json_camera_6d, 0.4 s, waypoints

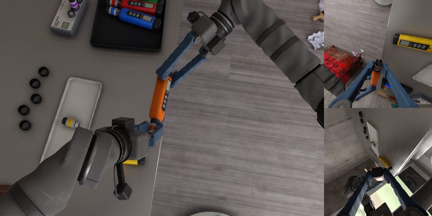R 15 -78 745, -71 69 10, 44 33 83, 34. L -25 51 700, 38 -11 92, -92 -9 37, 20. Camera 798, 1 -34 -94
{"right": {"position": [0.015, -0.078, 0.745], "rotation": [-0.547, -0.638, 0.542, 0.441, 0.331, 0.834], "gripper": 0.034}, "left": {"position": [-0.025, 0.051, 0.700], "rotation": [-0.040, 0.991, 0.131, -0.925, -0.086, 0.371], "gripper": 0.020}}

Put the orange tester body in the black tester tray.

{"right": {"position": [0.015, -0.079, 0.744], "rotation": [-0.556, -0.635, 0.536, 0.435, 0.327, 0.839], "gripper": 0.000}, "left": {"position": [-0.025, 0.053, 0.700], "rotation": [-0.040, 0.992, 0.123, -0.926, -0.083, 0.369], "gripper": 0.034}}
